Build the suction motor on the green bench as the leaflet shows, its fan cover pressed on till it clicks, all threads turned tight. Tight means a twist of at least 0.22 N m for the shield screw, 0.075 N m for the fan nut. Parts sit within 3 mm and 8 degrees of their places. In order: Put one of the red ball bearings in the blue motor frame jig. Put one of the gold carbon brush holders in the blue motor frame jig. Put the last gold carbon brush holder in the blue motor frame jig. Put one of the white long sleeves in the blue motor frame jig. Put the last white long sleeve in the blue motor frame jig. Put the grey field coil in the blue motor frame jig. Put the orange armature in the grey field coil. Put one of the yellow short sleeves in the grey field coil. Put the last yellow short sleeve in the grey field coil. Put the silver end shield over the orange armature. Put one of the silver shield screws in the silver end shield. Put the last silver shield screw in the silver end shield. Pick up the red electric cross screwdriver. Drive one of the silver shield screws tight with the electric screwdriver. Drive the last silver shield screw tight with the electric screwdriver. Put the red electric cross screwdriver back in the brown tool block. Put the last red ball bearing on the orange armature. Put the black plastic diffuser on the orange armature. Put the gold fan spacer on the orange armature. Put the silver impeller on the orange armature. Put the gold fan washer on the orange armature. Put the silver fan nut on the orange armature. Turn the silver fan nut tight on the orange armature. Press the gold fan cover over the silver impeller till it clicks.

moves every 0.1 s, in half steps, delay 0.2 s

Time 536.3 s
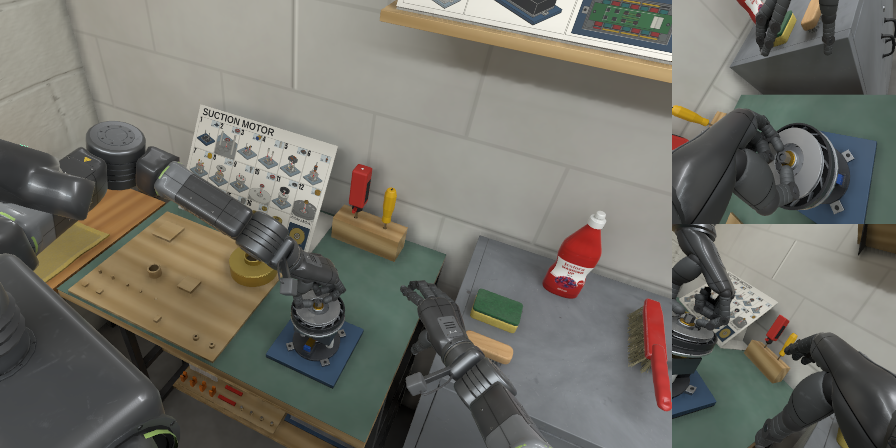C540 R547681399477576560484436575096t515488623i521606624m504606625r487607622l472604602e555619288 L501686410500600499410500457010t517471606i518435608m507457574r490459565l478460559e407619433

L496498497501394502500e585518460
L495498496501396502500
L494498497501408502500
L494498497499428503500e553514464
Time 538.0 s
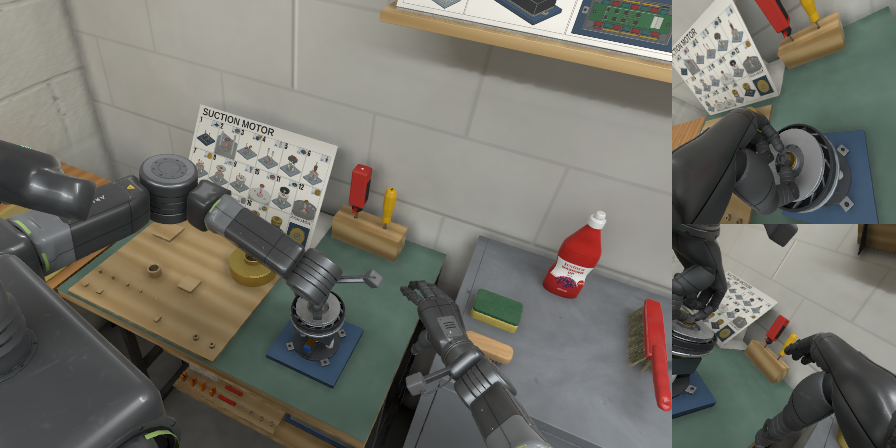C540 R547681399477576560484436575096t515488623i521606624m504606625r487607622l472604602e555619288 L500686409500600500508500400010t517471606i518435608m507457574r490460566l478461560e433626420

Rt559571477i504532479m500534488r498516493l495508495
Rt534589458i505530478m500534485r496530483l491514489
Rt494579455m500528482r496523485l490515486
Rr497519484l493510490
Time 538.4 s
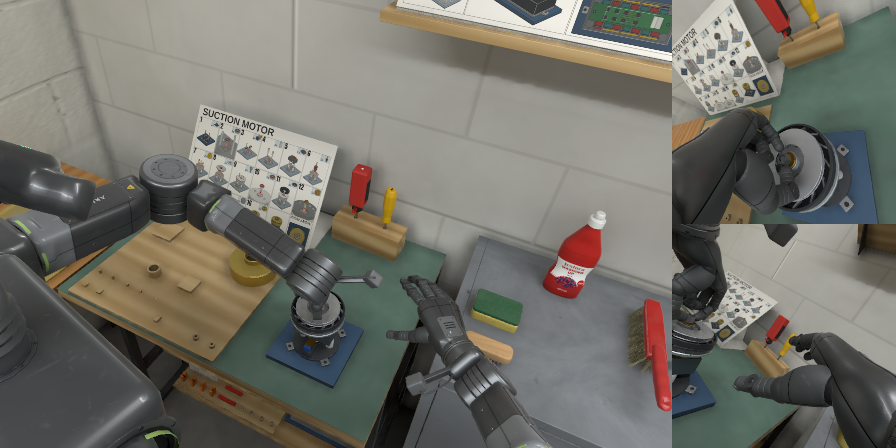C540 R547681399477576560484436575076t573539612i524628612m504631619r486619617l469609599e555619288 L500686409500600500508500400010t517471606i518435608m507457574r490460566l478461560e433626420

Rt482520489m501508493l496506493
Rt492503501i501499501m501492507r500503497l499502498
Rt495492511i502488510m500445523r501475516l501489509
Rt489485516i502478516m500399500r505420515l508449518 L497498499
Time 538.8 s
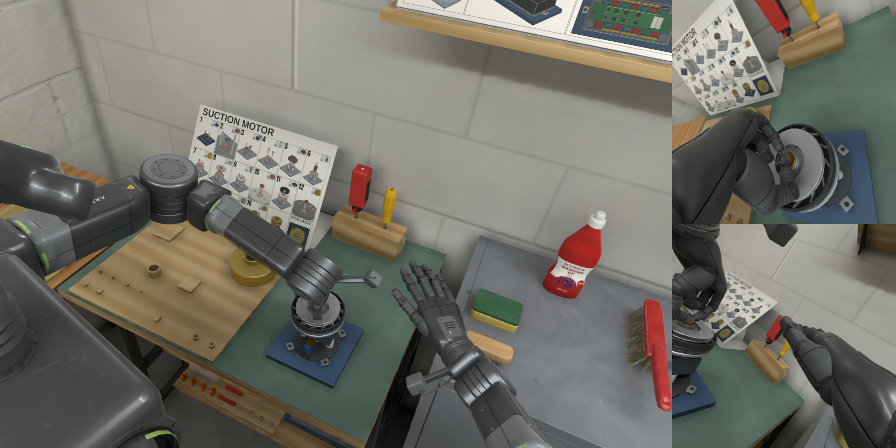C540 R547681399477576560484436575029t559602575i527639602m504652604r483643599l460622587e555619288 L500686409500600500508500400010t517471606i518435608m507457574r490460566l478461560e433626420

Rt480480515i502480513m501405456r507398475l515420492
Rt480485508i501484508m503445441r506426441l515432458
Rt485492502i500494502l513468451
Rt494496501i500495501
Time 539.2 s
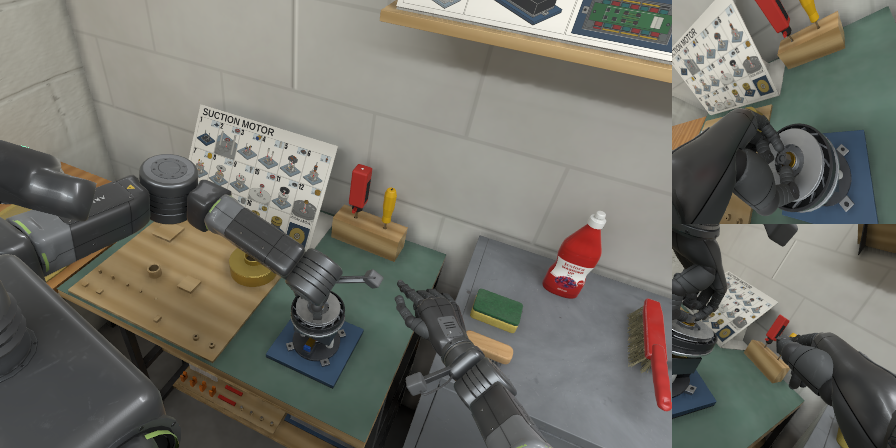C540 R547681399477576560484436575000t542585593i529614621m506544591r489547599l468551596e555619288 L500686409500600500508500400010t517471606i518435608m507457574r490460566l478461560e433626420

Rt499497501i500502498m500500494r500501494l501500494
R495498498t500500499i501503498m500501496l500500498
R487502493502496499500t500499500i501505497
R475508488503492501500i501504497
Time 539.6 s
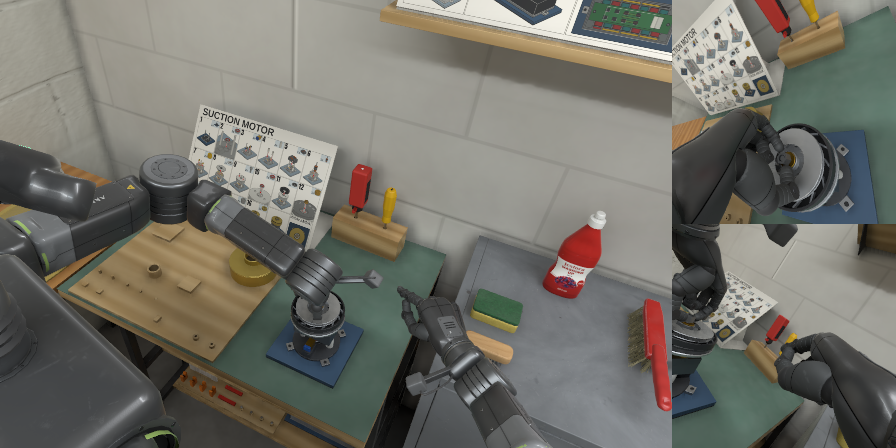C540 R547681399477576560484436575000t533579595i528605624m506539566r490537559l478537556e555619288 L500686409500600500508500400010t517471606i518435608m507457574r490460566l478461560e433626420

R457518480505488502500i501504497
R439526472508482502500i500504497
R426530465508478502500i500504497
R424530466508478502500i500504497
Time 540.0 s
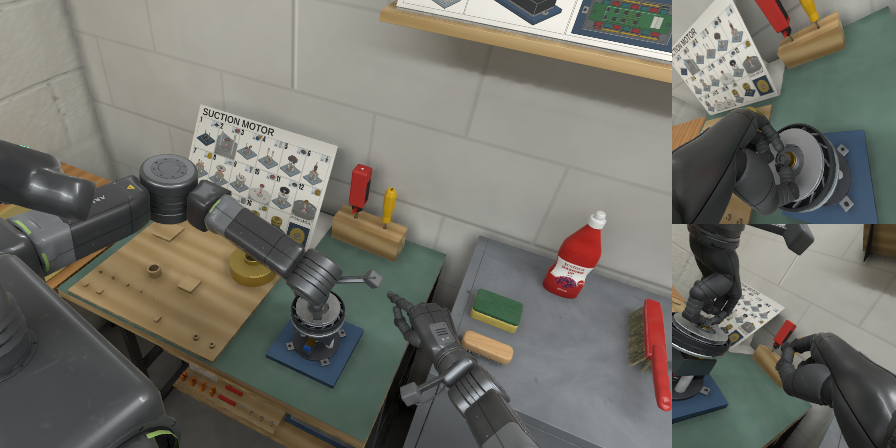C540 R541684396473574561480434572000t533578595i528606624m506540564r490537558l478537555e555621287 L500686409500600500508500400010t517471606i518435608m507457574r490460566l478461560e433626420

R424530478508480502500i501504497
R427528492506482503500i501504497
R436522512i501504497e497522531
R447520525i500504497e496520534
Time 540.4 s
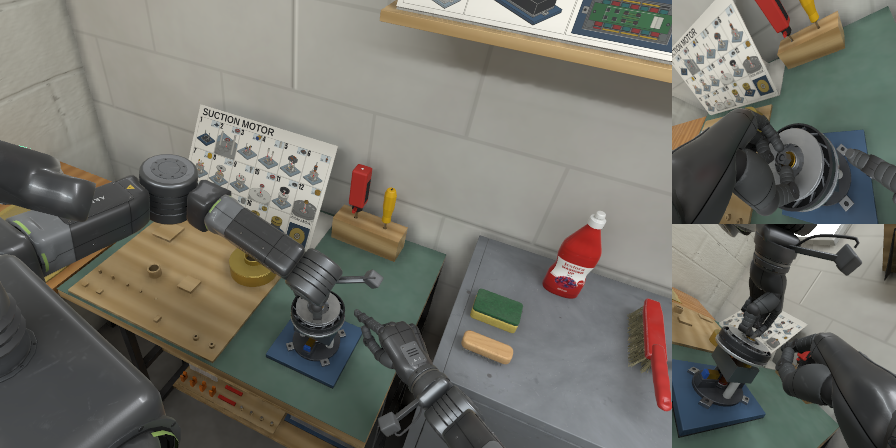C540 R526690390463570560471429564000t533578595i528606624m506540564r490537558l478537555e554627286 L500686409500600500508500400010t517471606i518435608m507457574r490460566l478461560e433626420

R468524520i500504497
R484530509i500504497
R496526502i501504497
R498520501i501504497
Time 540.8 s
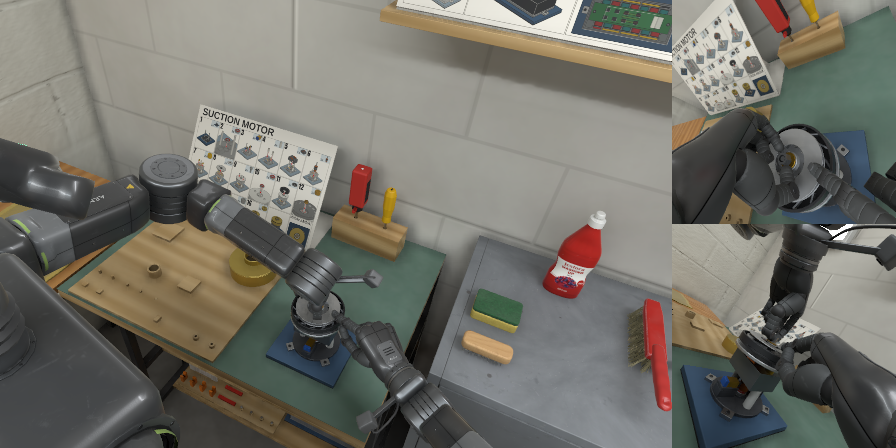C540 R517695394460570560470429563000t533578595i528606624m506540564r490537558l478537555e553631291 L500686409500600500508500400010t517471606i518435608m507457574r490460566l478461560e433626419

R496520500i501502498
R494522501499500498500i501500498
R494524501i500497499
R495522503i500491501
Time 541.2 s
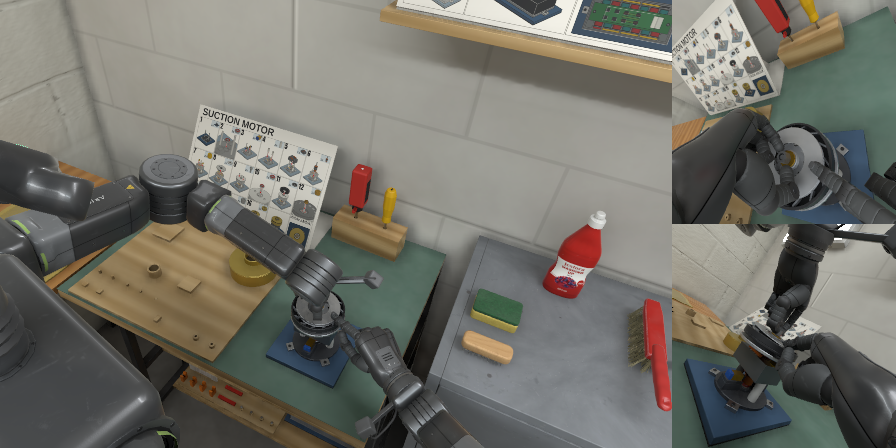C540 R517698394460568561471427562000t533578595i529613621m506540564r490537558l478537555e553634293 L501686409500600500508500400010t517471606i518435608m507457574r490460566l478461560e433626419

Ri500493501
Ri500491502
R495510498i500489504
Ri499486505
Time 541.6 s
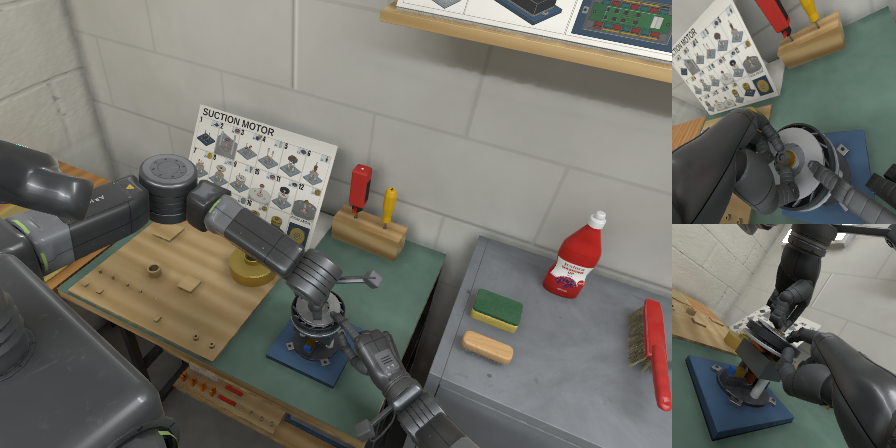C540 R517701394459568561471427562000t533578595i530620615m506540564r490537558l478537555e552636294 L500686409500600500508500400010t517471606i518435608m507457574r490460566l478461560e433626419

Ri500487506
Ri499486507
Ri499485507
Ri499484507
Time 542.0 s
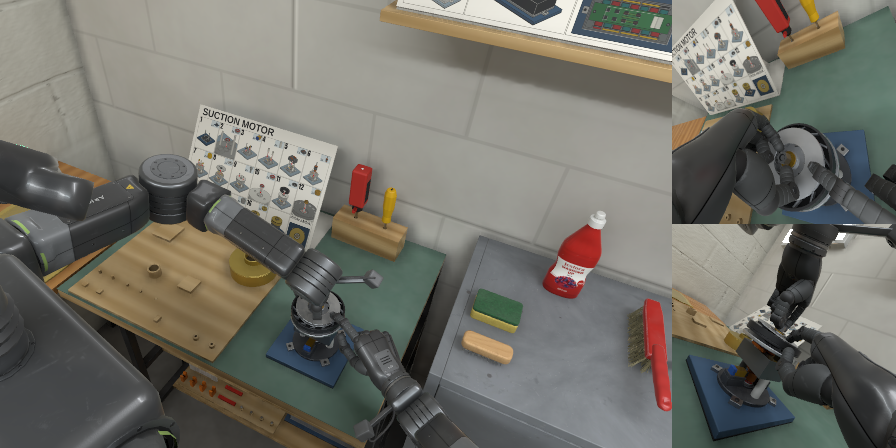C540 R517701394459568561471427561000t533578595i530619615m506540564r490537558l478537555e552637294 L500686409500600500508500400010t517471606i518435608m507457574r490460566l478461560e433626419

Ri499484507
Ri499483507 L498498501500510500500
Ri499482508 L500500500500524500500
Ri498481508 L498500501500546500500
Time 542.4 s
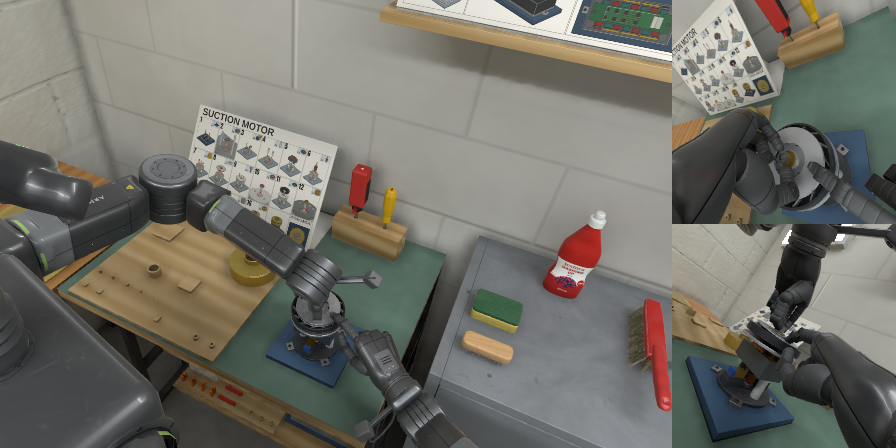C540 R517700394459567562471426561000t533578595i530618617m506540564r490537558l478537555e552637294 L500686409500600500507500400010t517471606i518435608m507457574r490460566l478461560e433626419

L499498503500568500500
Ri498481507 L497496504500572500500
Ri498479507 L496498502500558500500e459482525
Ri498478508 L498500501499538498500
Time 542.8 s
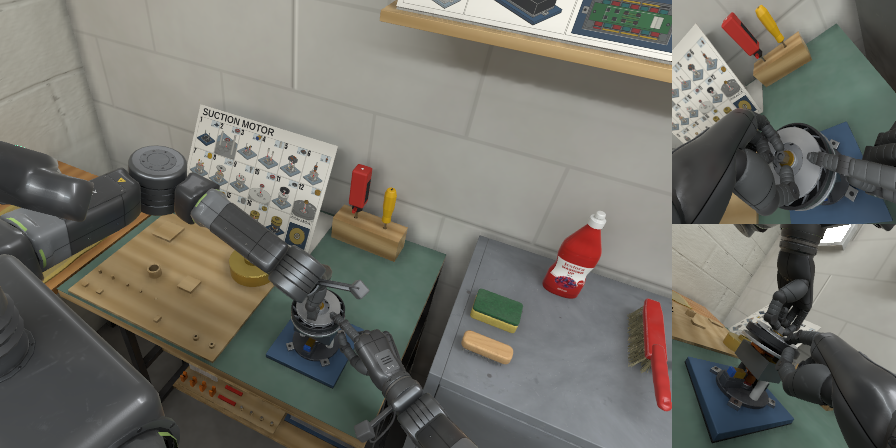C540 R517700394459567562471426561000t533578595i530617618m506540564r490537558l478537555e552637294 L501686409500600500472500404010t517471606i518435608m507457574r490460566l478461560e427624423

Ri498477508 L500498500499522498500
Ri498475508 L499498503500510500500
Ri498474508 L498498501
hold
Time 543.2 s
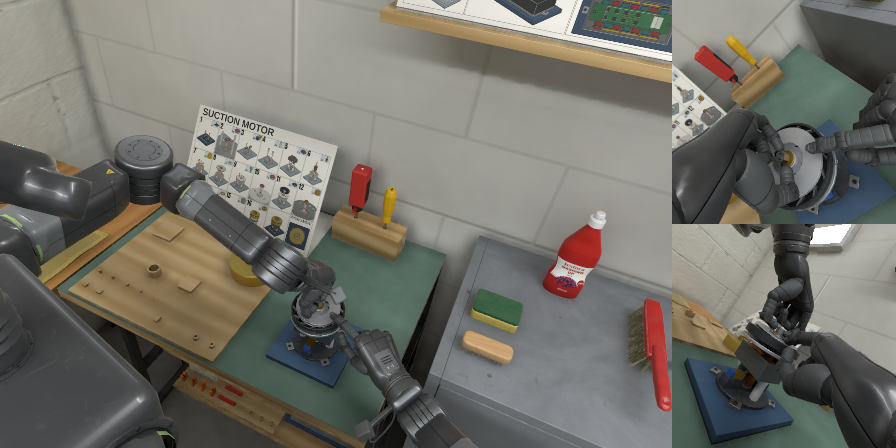C540 R517700394459566562471426560000t533578595i529616619m506540564r490537558l478537555e552636294 L501686409500600500449500414010t517471606i518435608m507457574r490460566l478461560e421622427

Ri497474507
Ri497474507
Ri497474507
Ri497473507
L499500503
Ri497472507 L500500504
hold
Ri497472506
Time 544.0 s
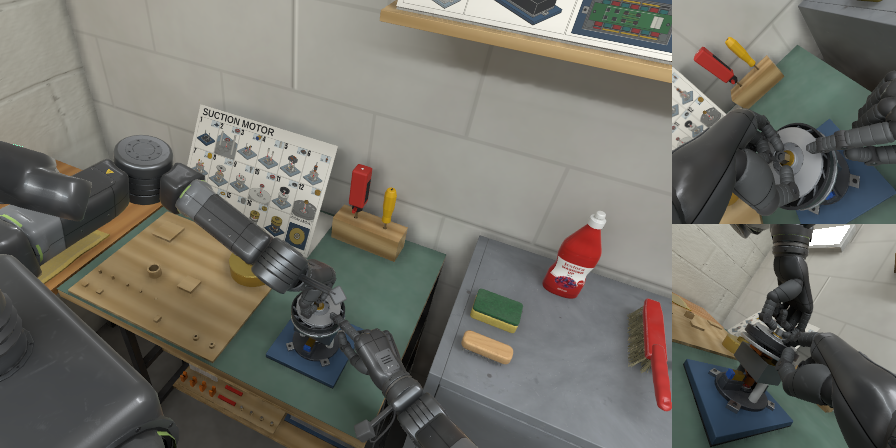C540 R517699394458566562472425560000t533578595i529613620m506540564r490537558l478537555e552636294 L501686409500600500449500414010t517471606i518435608m507457574r490460566l478461560e421622427

Ri496471506
Ri496471506
Ri496470505 Lt500497500i500503500
Ri497470505 Lt500495500i500505500
hold
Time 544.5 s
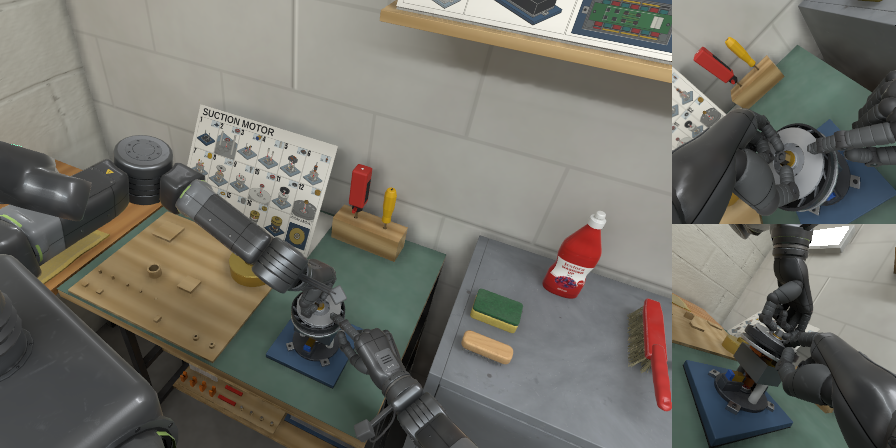C540 R517699394458566563472425560000t533578595i529611621m506540564r490537558l478537555e552636294 L501686409500600500449500414010t517471606i518435608m507457574r490460566l478461560e421622427

Li500505500
Li500500499
Ri497471505 Lt501500499i501504498r500500499l501500499
Lt501492495i502510494m500500498r500500498l501499498
Lt502484490i503517489m500500497r500500497l501500497
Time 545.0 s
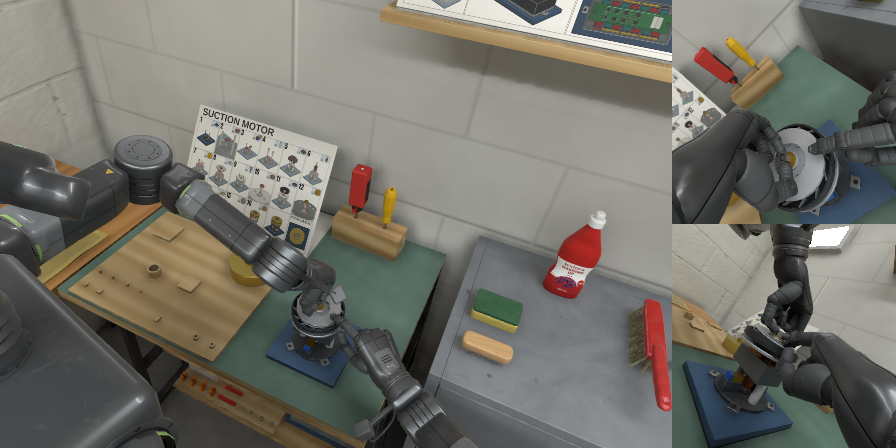C540 R517699394458566563472425560000t533578595i529610621m506540564r490537558l478537555e552636294 L501686409500600500449500414004t517467607i518439608m507457574r490460566l478461560e421622427

Lt503480488i505519487m500500497r500500497l501500497
Li504519487m500500497r500500497l501500497
Lt503478487i504521486m500500497r500500497
Lm500500497r500500497l500500498
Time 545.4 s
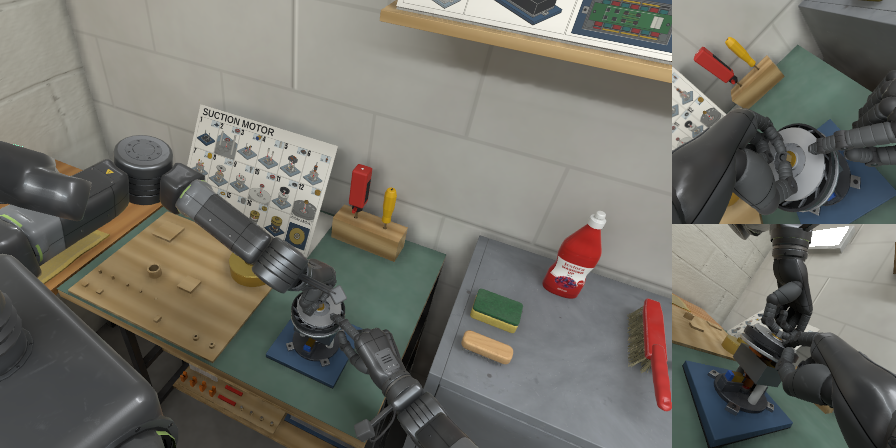C540 R517699394458566563472425560000t533578595i529610621m506540564r490537558l478537555e552636294 L501687409500600500449500414001t518465605i520442607m507457571r490460563l479461557e421622427

Li505522485m500500497r500500497l500500498
Lt502478486m500500497l500500498
Ri497471506 Lm500500497r500499497l500499498
hold
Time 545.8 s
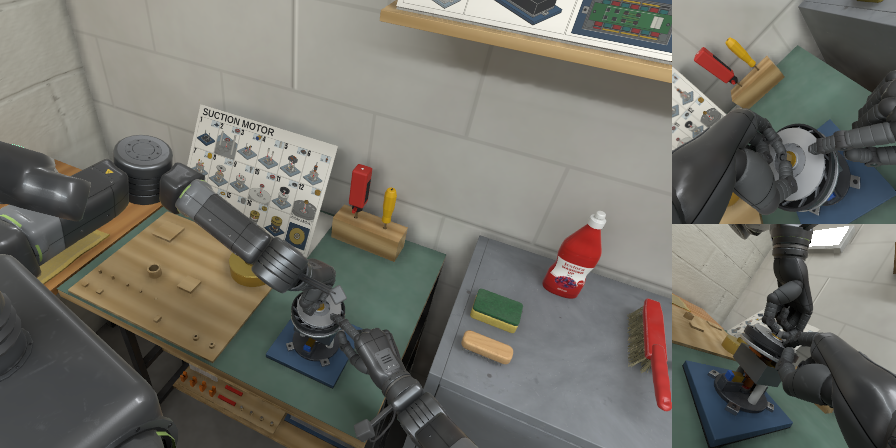C540 R517699394458566563472425560000t533578595i529610621m506540564r490537558l478537555e552636294 L501686409500600500449500414001t518465606i518442608m507457568r490460560l479461554e421622427

Lm500499498l500499499
hold
Ri496471505 Lr500499499l500499499
Lm500499499
L498502501500504500500
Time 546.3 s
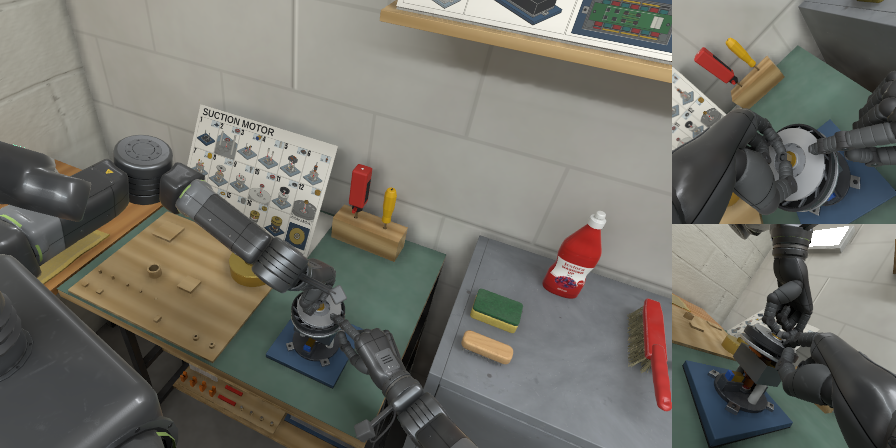C540 R517699394458566563472425560000t533578595i529610621m506540564r490537558l478537555e552636294 L501686409500600500449500414001t518465606i518442608m507456564r490459557l478459552e421622427

L498502501500510500500r499498499
L499502503499522498500
Ri497471505 L499502503498534501500
L499502503498560501500
L499502503498588501500e438488525
